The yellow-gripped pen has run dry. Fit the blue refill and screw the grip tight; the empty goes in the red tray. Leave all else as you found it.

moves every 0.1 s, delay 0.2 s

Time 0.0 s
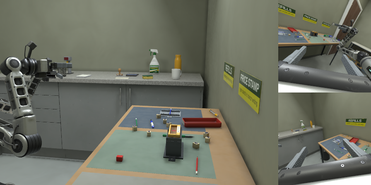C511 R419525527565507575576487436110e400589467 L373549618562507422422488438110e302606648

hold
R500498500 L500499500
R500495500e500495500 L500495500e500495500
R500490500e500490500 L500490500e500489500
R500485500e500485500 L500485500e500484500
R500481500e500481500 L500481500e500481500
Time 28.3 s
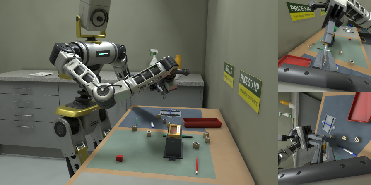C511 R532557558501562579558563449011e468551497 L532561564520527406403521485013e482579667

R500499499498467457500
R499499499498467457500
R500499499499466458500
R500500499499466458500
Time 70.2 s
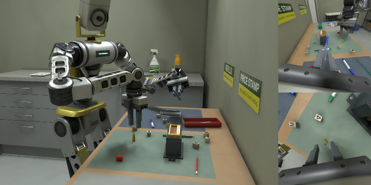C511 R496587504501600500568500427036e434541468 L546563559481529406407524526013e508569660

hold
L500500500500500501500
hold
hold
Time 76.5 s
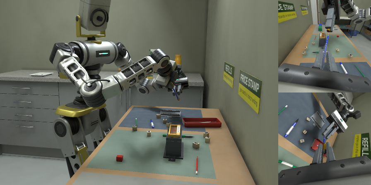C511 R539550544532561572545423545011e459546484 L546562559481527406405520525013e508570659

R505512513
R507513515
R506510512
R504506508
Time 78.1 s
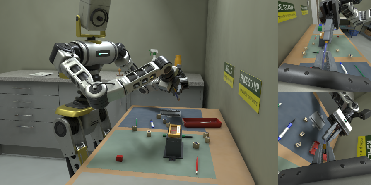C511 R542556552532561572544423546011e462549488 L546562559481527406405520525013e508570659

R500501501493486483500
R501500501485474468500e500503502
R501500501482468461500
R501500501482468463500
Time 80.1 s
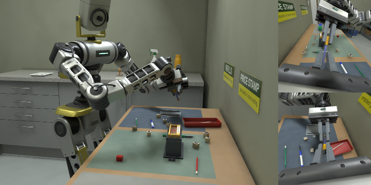C511 R543557553533561572594482472011e462550490 L545562559480528406405520525013e508570659

R500500501519533540500e501504504
R499500501519533539500
R499501501519533539500
R499501501519533540500
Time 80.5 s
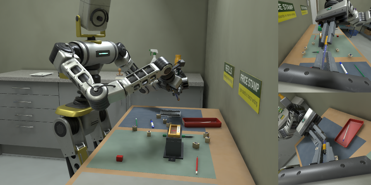C511 R543557553533561572561544435011e462552491 L545562559480528406405520526013e508570659

R499501501519534540500
R499500501519534540500
R499500501520533540500
R500500502520533540500
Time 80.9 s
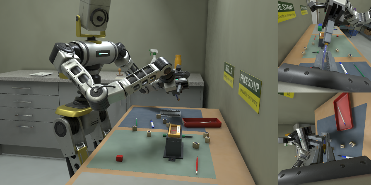C511 R543557553533561572489578439011e462552491 L545562559480527406406520526013e508570659

R500500502519533539500
R499500502519533539500
R499500502519533540500e501504505
R499500501519533540500
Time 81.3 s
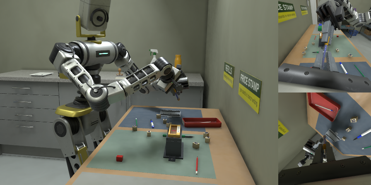C511 R543557553533561572424563482011e462552491 L545562559480527406405520526013e508570659

R500500502519533539500
R500500501520533539500
R500499501520533540500
R500499501518531537500
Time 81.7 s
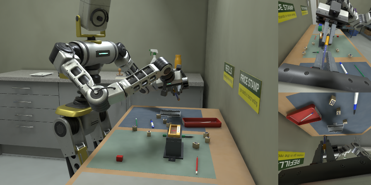C511 R543557553533561572407507536011e462554493 L546562559481527406405520525013e508570659

R500499501511519523500
R500500501505507508500
hold
hold
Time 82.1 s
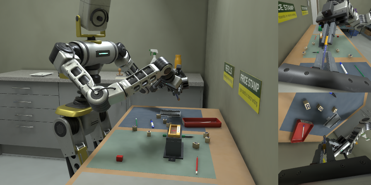C511 R543557553533561572426469560011e463554493 L546562559481527406405520525013e508570659

R500499501492485483510
R500499501484471467500
R500500500481466460500
R500500499481466460500
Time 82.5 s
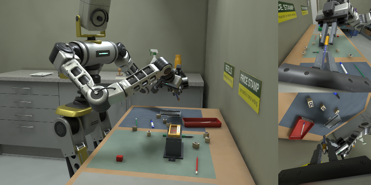C511 R543557553532561572411494545021e463553493 L546562559481527406405520525013e508570659

R500500500481466460500e500501500
R500500500481466460500
R500500500481465459500
R500500500481465459500
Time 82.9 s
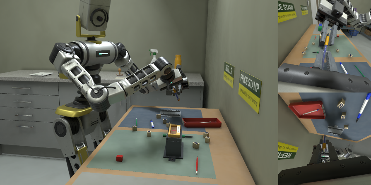C511 R543557553532561572416554492021e463553492 L546562559481527406405520525013e508570659

R500500500481466460500
R500500500481466460500
R500500500481466460500
R500500500481466460500
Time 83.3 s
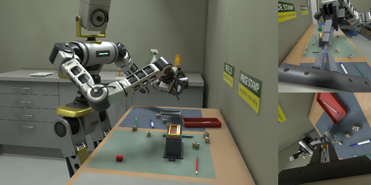C511 R543557553532561573477579444021e463552491 L546562559481527406405520525013e508570659

R500500500481466459500
R500500500481466459500
R500500500481466460500
R500500499480466460500
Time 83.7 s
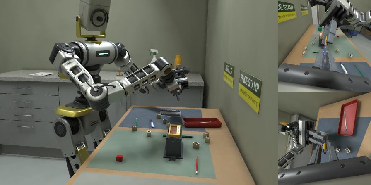C511 R543557553533561573553552433021e462551490 L546562559481527406405520525013e508570659

R500500499481466460500
R500500500481466460500e500502502
R500500500481466459500
R500500501481465459500
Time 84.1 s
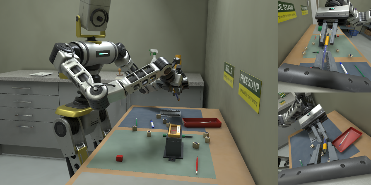C511 R543557553533561572593491466021e462551490 L546562559481527406405520525013e508570659

R500500500480466460500
R500500500480466460500
R500500500481466460500
R500500500484470465479
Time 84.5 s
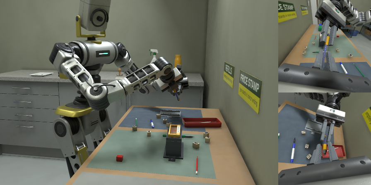C511 R543557553533561572573435522021e462550490 L546562559481527406405520525013e508570659

R500500500497494493500
R500500500511519523500
R500500500518532537500
R500500500519534540500e500503503
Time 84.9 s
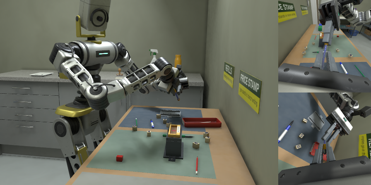C511 R543557553532561573562428532011e462550489 L546562559481528406405520525013e508570659

R500500500519534540500
R500500500519534541500
R500501500519534541500
R499500500519534540500
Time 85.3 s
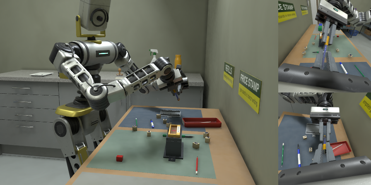C511 R543557553533561572595477477011e462551490 L545562559481527406405520525013e508570659

R499500500519534540500
R499500500520534541500
R499500500520534541500
R499500500520534540500e500504503
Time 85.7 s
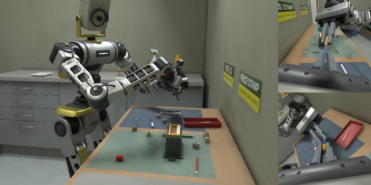C511 R543557553533561572565541436011e462551490 L545562559480527406405520526013e508570659

R499500501519534540500
R499500501520533541500
R499500501520533541500
R499500501520534541500
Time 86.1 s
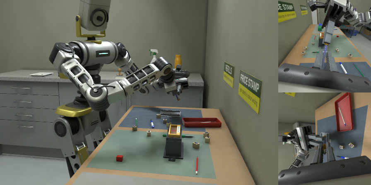C511 R543557553533561572483579441011e462552491 L545562559480527406405520526013e508570659

R499499501519534540500
R499499501519533540500
R499499501520533540500e501504504
R499499501520534540500
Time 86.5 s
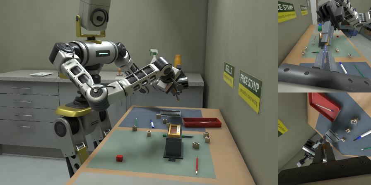C511 R543557553533561572426564480011e462552491 L545562559480527406405520526013e508570659

R499499501520534540500
R499499501520534540500
R500499501520534540500
R500499501519531537500
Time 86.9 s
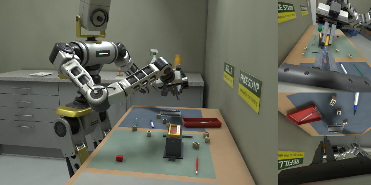C511 R543557553533561572407508536011e462553493 L545562559480527406405520526013e508570659

R500499501512520524500
hold
R500499500501501501500
hold
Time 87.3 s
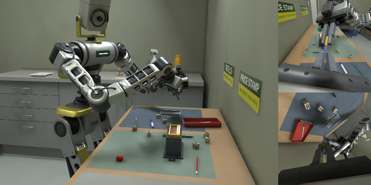C511 R543557553532562572426469560011e463554493 L546562559480527406405520525013e508570659

R500499500500497497510
R500499500493486483500
R500500500485473468500
R499501500481467461500
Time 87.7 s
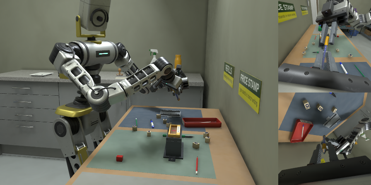C511 R543557553532561572419479554021e463554493 L546562559481527406405520525013e508570659

R500501500481466460500
R500500500481466460500e500500500
R500500499481466460500
R500500500481466460500
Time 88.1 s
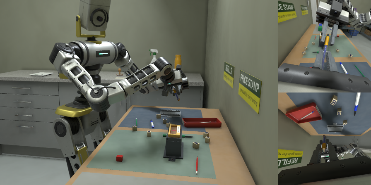C511 R543557553532561572409541506021e463553492 L546562559481527406405520525013e508570659

R500500500481466460500
R500500500481466460500
R500500500481466459500
R500500500481466459500
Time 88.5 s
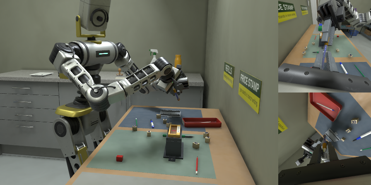C511 R543557553532561573458578453021e462552491 L546562559481527406405520525013e508570659

R500500500480466460500
R500500500480466460500
R500500500481466460500
R500500500481465460500e500501501
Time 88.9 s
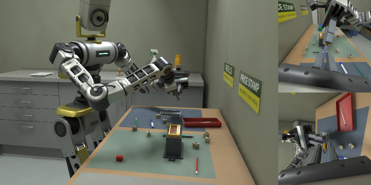C511 R543557553533561572535563431021e462551490 L546562559481527406405520525013e508570659

R500500499481465460500
R500500500481466460500
R500500500481466459500
R500500500481466459500
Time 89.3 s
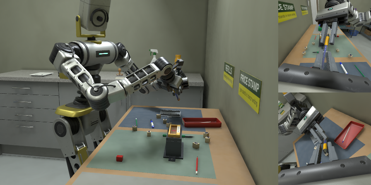C511 R543557553532561572589507454021e462551490 L546562559481527406405520525013e508570659

R500500500481466460500
R500500500481466460500
R500500500481466460500
R500500500480466460500
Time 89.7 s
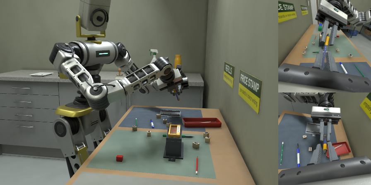C511 R543557553533561573584446507021e462550490 L546562559481527406405520525013e508570659

R500500500483470465479
R500500500497493493500
R500500500511519523500e500503503
R500500500518532537500
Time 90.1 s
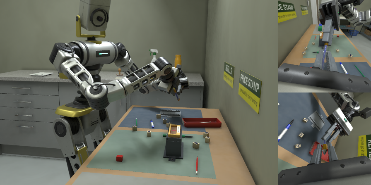C511 R543557553532561573548424543011e462550489 L546562559481527406405520525013e508570659

R500500500519534540500
R500500500519534540500
R500500500519534540500
R500500500519534541500
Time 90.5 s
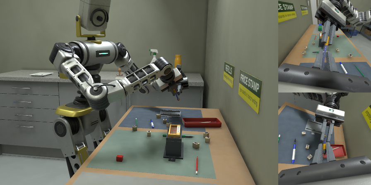C511 R543557553532561572592461491011e462551490 L546562559481527406405520525013e508570659

R500501500519534541500
R499500500519534540500
R499500500519534540500e500504503
R499500500520534541500
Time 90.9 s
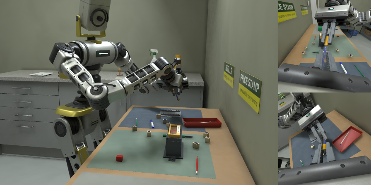C511 R543557553533561572578525443011e462551490 L545562559480527406405520526013e508570659

R499500501520534541500
R499500501519534541500
R499500501519534540500
R499500501520534540500
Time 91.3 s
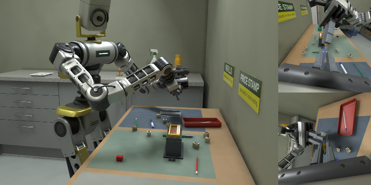C511 R543557553533561572513573433011e462552491 L545562559480527406405520526013e508570659

R499500501520534540500
R499499501520533541500
R499499501520533541500e501503504
R499499501520534540500
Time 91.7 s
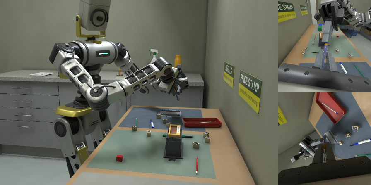C511 R543557553533561572439572467011e462552491 L545562559480527406405520526013e508570659

R499499501519534540500
R499499501519534540500 L501501499500499500500
R500499501520534540500
R500499501520534540500
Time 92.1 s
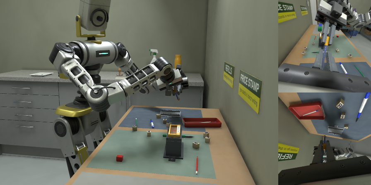C511 R543557553533561572406524523011e462553492 L545562559480527406405520525013e508570659

R500499501519531538500
R499499501512520524500 L500501500
hold
hold
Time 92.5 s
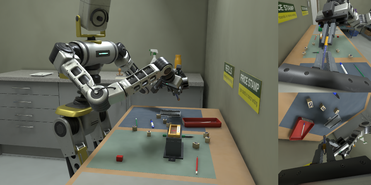C511 R543557553533561572426470559011e463553493 L546562559481527406405520525013e508570659

hold
R500499500493486484510e500502502
R500499500485471467509
R500500500481466460500
